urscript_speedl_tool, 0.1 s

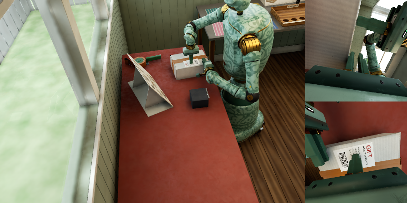R 158 1235 1664, 1 100 -9, -98 0 -17, 0. L 250 1227 1657, -17 -1 99, -1 -100 -2, 12. Base. Camera 1353, -8 70 71, 99 11 0

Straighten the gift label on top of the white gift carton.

speedl(in_tool([-0.004, -0.056, 0.000, 0.00, 0.00, 0.00]), a=5) # right
rq_move(255) # right
speedl(in_tool([0.000, 0.000, 0.000, 0.00, 0.00, 0.00]), a=5) # left
rq_move(223) # left
set_base([0.000, 0.000, 0.00])
